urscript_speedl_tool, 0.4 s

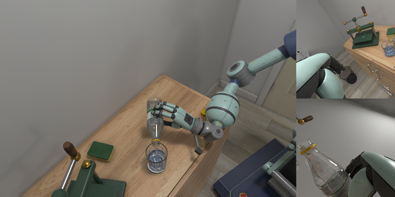R -12 658 481, -88 27 38, -29 -96 1, 52, tips 16 10 124, 21 78 125, 3 76 125, -12 72 122. L 337 435 245, 0 100 0, 85 0 52, 96, tips 15 12 123, 21 -106 124, 4 -106 125, -13 -107 122. Camera 793, -6 75 66, 100 7 0

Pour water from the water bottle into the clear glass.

speedl(in_tool([0.000, 0.010, -0.003, -0.04, -0.02, -0.06]), a=5) # right
rq_move(155) # right
set_thumb([0.000, 0.000, 0.000]) # right
set_index([0.000, 0.000, 0.000]) # right
set_middle([0.000, 0.000, 0.000]) # right
set_ring([0.000, 0.000, 0.000]) # right
speedl(in_tool([0.000, 0.000, 0.000, 0.00, 0.00, 0.00]), a=5) # left
rq_move(0) # left
set_thumb([0.000, 0.000, 0.000]) # left
set_index([0.000, 0.000, 0.000]) # left
set_middle([0.000, 0.000, 0.000]) # left
set_ring([0.000, 0.000, 0.000]) # left
